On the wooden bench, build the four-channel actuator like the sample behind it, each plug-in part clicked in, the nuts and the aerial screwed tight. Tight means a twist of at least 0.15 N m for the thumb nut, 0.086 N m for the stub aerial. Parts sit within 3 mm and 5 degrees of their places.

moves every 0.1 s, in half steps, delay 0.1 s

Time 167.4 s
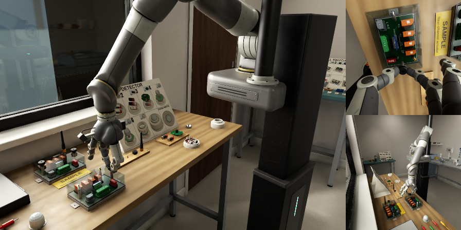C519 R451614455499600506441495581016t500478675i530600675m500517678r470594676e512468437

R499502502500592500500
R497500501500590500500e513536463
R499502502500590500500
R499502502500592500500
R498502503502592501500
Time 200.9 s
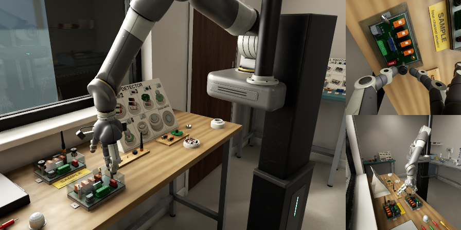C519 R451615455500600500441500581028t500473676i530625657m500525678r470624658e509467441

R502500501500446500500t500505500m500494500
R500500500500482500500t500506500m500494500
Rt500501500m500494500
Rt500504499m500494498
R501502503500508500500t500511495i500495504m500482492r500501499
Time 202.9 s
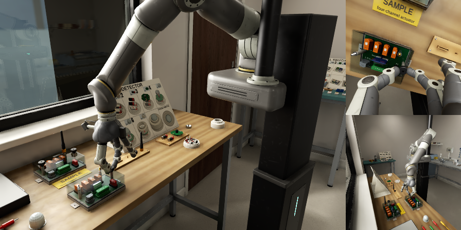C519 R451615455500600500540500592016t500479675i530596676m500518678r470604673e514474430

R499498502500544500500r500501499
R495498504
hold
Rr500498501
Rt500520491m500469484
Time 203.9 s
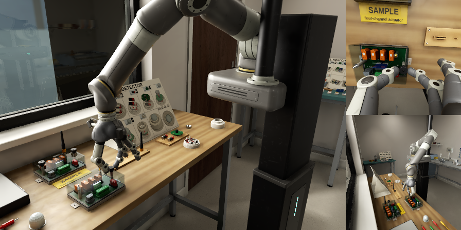C519 R451615454500600500561500580020t500477676i530595676m500521678r470603672e516477426

R501480506499498502500t500493500i500514493m500507500r500510494
R510462521499476509500i500520489m500506500r500513491
R513452542499456516500t500497500i500522486m500504500r500512492
R514464548501450517500i500515489
R514484543503454517500i500511491r500505496e490436568
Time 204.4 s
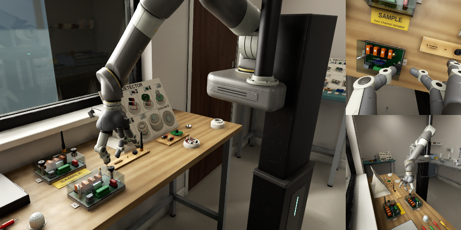C519 R452606461492600499542505590033t500470676i530615665m500527678r470615665e517466432

R512494537502456518500i500507494r500506494e484440581
R510492536503460517500r500507494e486448582
R510494536507464512500e490464565
R510496528509468508500i500501499
R507498522507468507500
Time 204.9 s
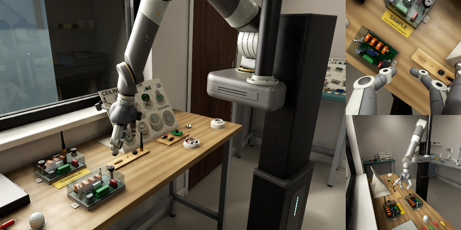C519 R455604471479598497504504600033t500470676i530624657m500527678r470624657e514451451

R506498523507468507500
R507500529507468507500
R511498534511458505500
R511498541516446501500e498498513
R512500547519438501500e501508477
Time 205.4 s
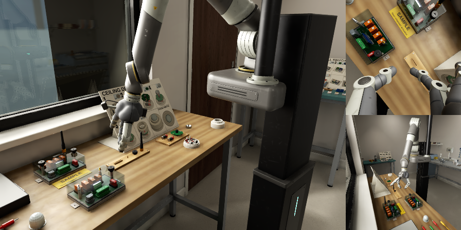C519 R457604479474597498469494595033t500470676i530624657m500527678r470625657e512446468

R514502555523426498500e497510483
R514502562525418495500e491508503
R514506565521420490500e487516498
R513508559517428485500e484522494
R513514557513428480500e476526510
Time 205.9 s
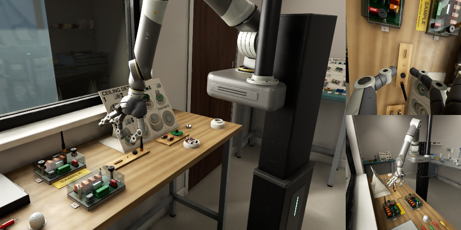C519 R461605495480598500414482548033t500470676i530624657m500527678r470625657e510449466

R513524567510424478500e463534530
R513538564506430480500e459536550
R509550544503446488500
R506548521502468497500
R504530505500488500500
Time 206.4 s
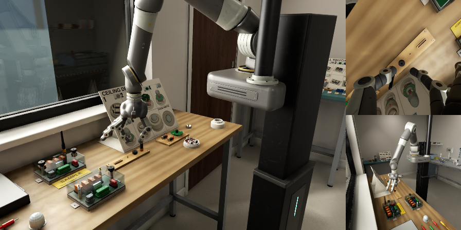C519 R464615509495600499401495489033t500470676i530624657m500527678r470625657e501457475

R503514499500498500500
hold
R498502499
hold
hold
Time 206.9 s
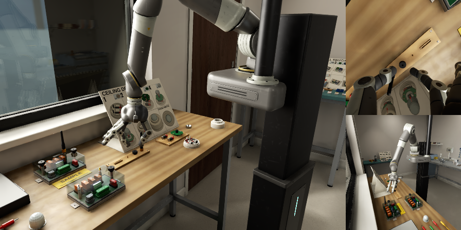C519 R464618509495600499401495486033t500470676i530624657m500527678r470625657e499460478

hold
R501514498
R501528498
R501532498
R500528500
R500522500
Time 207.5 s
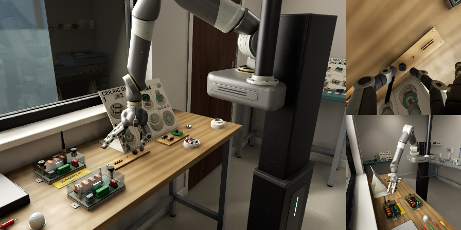C519 R464623509496600499401496486033t500470676i530624657m500527678r470625657e497464480

R500516500t500504500m500495500
R500510500
Rt500505500m500495500
Rt500504500m500494500
Rt500504500m500495500
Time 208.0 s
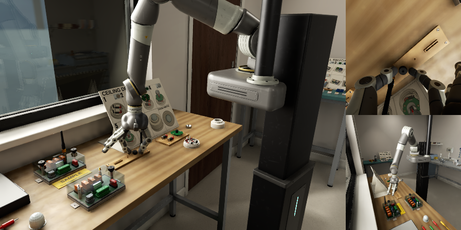C519 R464626509496600499401496486026t500473676i530624657m500523678r470625657e495466482

Rt500504500m500494500
Rt500504500m500499499
Rt500503499m500494498
Rt500509497i500496504m500485494r500497503
Rt500515494i500493506m500475489r500493506
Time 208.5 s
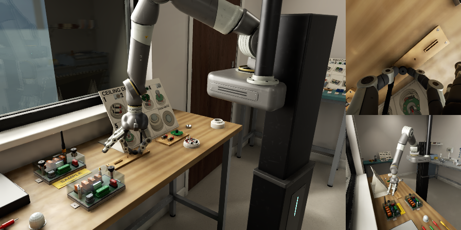C519 R464626509496600499401496486019t500476676i530624657m500519678r470625657e495466481

Rt500516493i500493506m500474488r500491508
R500502500t500517494i500492506r500492507
Rt500516494i500492506r500492506
R500500500i500492506r500492505
R500492500i500492505r500494504
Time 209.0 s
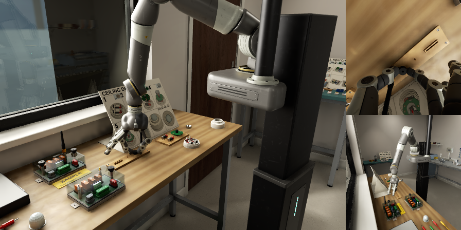C519 R464626509496600499401496486017t500478675i530613666m500517678r470613667e495467482

R500478500501498503500i500492505r500493504
R502452497501488506500i500492505r500492505e526454501
R504434491503478509500i500492505e539434507
R506442484504474512500i500492504r500494503e539436521
R506460480504476512500e533450537
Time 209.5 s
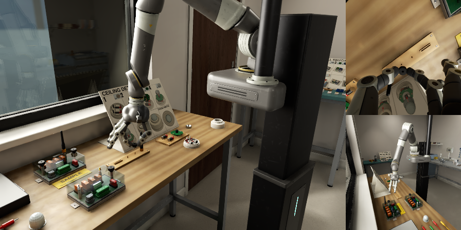C519 R464615507490599500404490475017t500478675i530602673m500517678r470602673e500457483

R504472479505476511500
R504472479505476511500i500497501r500497501
R507472478505478511500
R509472472507472512500i500498501r500496501
R508472460509460516500e532484589
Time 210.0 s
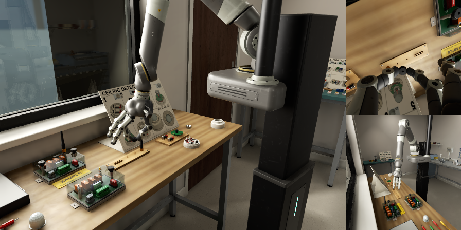C519 R466607501479598502413482453017t500478675i530595676m500517678r470597675e509446497

R506472451509454518500
R504474440514446519500
R503478430519432518500
R497484421522420514500
R487490422524418511500e491498456
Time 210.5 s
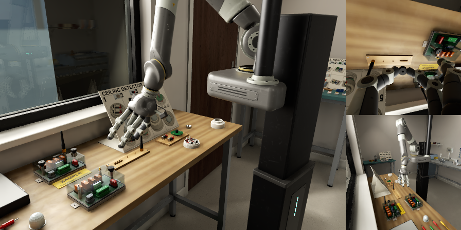C519 R467600485463593499455481413017t500478675i530595676m500517678r470595676e515442509

R479496431524424514500e486506464
R477500444521440526500
R471500447517446528500
R457500435522440517500
R447502431527438503500
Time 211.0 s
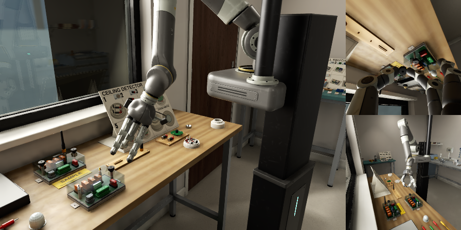C519 R461599469450586492513498401017t500478675i530595676m500517678r470595676e510445501

R449502437523448491500
R454500450520458485500
R460500456519464482500
R462500453517466478500
R460502452514468476500
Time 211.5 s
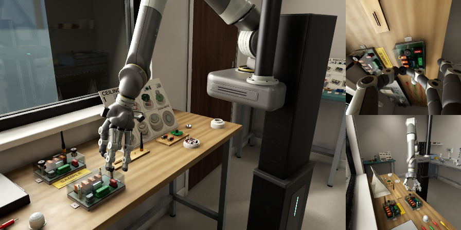C519 R447600452464593489561514422017t500478675i530595676m500517678r470595676e510446477

R460502456513470473500e491534434
R461506454514468471500e475548459
R460510449516468470500e463562473
R459514446513466470500e457576474
R460524444509464475500
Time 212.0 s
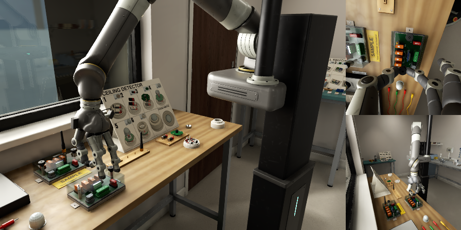C519 R438601440490599494583505444017t500478675i530595676m500517678r470595676e505457461

R467536444505466482500
R481534463501478491500
R492524487500490500500
R498512499
hold
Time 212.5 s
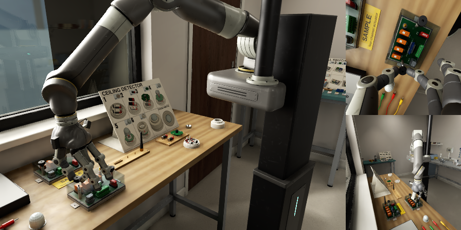C519 R431610429505600499594495467017t500478675i530595676m500517678r470595676e497475456

R500500500
R500500500
hold
hold
R503504499498500499500
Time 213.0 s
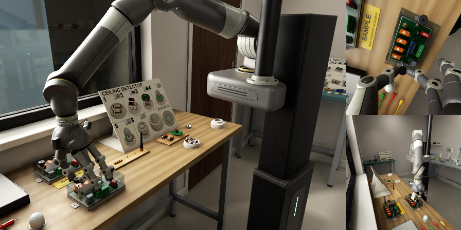C519 R431610429504600499594495467017t500478675i530595676m500517678r470595676e497475456

R503508499
R502510501
R502512501
R503512499
R500512500
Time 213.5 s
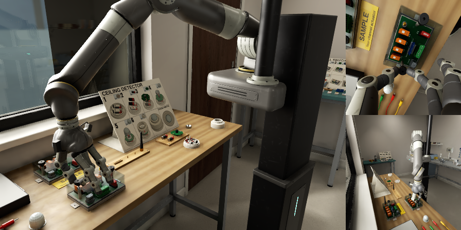C519 R431612429505600498594495467017t500478675i530595676m500517678r470595676e496477456

R500508500
R500506500
hold
hold
hold
R500500500500542500500t500517494m500473488
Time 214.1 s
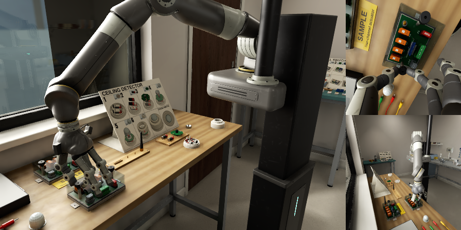C519 R431614428505600498594495467017t500478675i530595676m500517678r470595676e496478456

R500500500500586500500t500518493m500472487e511496476
R500500500500600500500
R500500500500600500500
R500500500500600500500e515498467
R500500500500598500500
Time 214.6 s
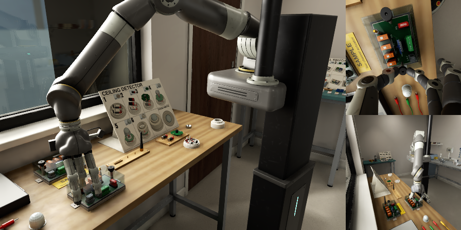C519 R431614428503600495558494419016t500478675i530595676m500517678r470595676e499477451

R498500499500600500500
R498500499500600500500e522504457
R500500500500600500500
R500500500502598501500
R499500502502598501500
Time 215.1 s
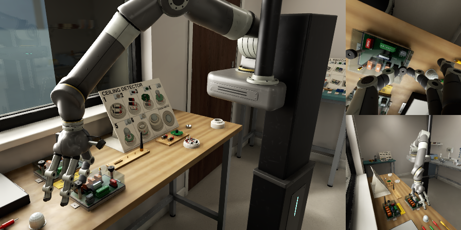C519 R431614428498600495458494410016t500478675i530595676m500517678r470595676e504477440

R499500502500600500500e526520455
R499500502500600500500
R499500502500600500500
R499500502500600500500e526534455
R499500502502600501500
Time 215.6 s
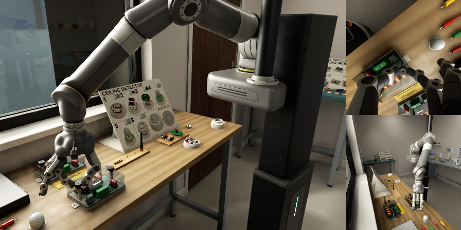C519 R431614428495600499402495483016t500478675i530595676m500517678r470595676e511483429

R499500502502600501500
R501500503500600500500
R501500503500600500500e519542472
R501500503500600500500t500513495m500479491
R501500503502600501500t500505499m500493498
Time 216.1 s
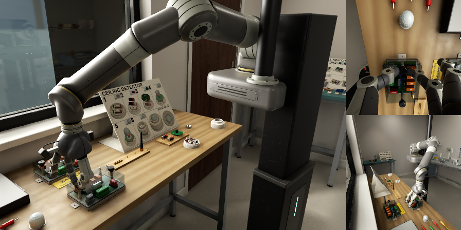C519 R431614429497600504430495571016t500478675i530595676m500517678r470595676e517493419

R501500503500594500500t500499500m500501500
R502500501500558500500t500498500m500502500
R502500501500512500500t500497500m500503500
R502502501494462498500t500496500m500504500e492488509
R500502500489426498500i500502499m500504500r500502499
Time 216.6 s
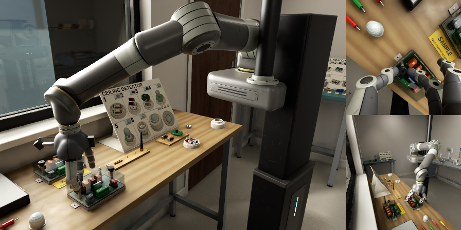C519 R431614429500600506485494599022t500475676i530595676m500520678r470595676e518499416

R500500500492410497500t500499500i500509496m500505500r500509496
R500498500497404498500i500517491r500515492
R501500498498404499500i500517490r500521487e483472525
R501498498500404500500t500499500i500516490r500519487
R502498501500404500500t500499500i500513490r500515490
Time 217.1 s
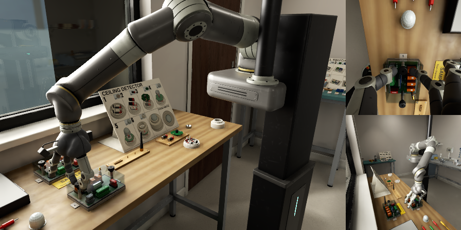C519 R431614428500600500417500556030t500472676i530609669m500525678r470608669e513491423

R500498500500404500500i500511491r500509493e484478523
R501500503500406500500
R500500500500406500500r500502498
R502500501500406500500i500502498
R500498500500406500500e485484526
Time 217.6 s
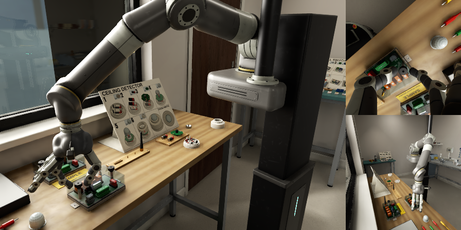C519 R431614428500600500405500468031t500472676i530623658m500526678r470624658e509484430

R502500501501404498500
R500500500501404498500
R499500502500406500500
R502498501500406500500e486488529
R500498500500406500500
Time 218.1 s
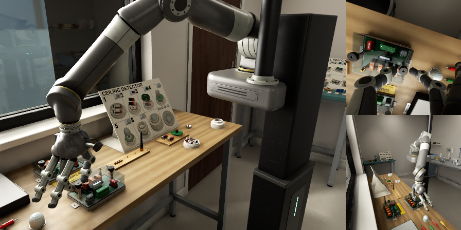C519 R431615429500600500468500405031t500472676i530624657m500526678r470624657e504480439

R500500500498406499500
R499500502498404499500e484494530
R501498503500404500500
R503498499500406500500
R501500498500406500500t500503500m500497500
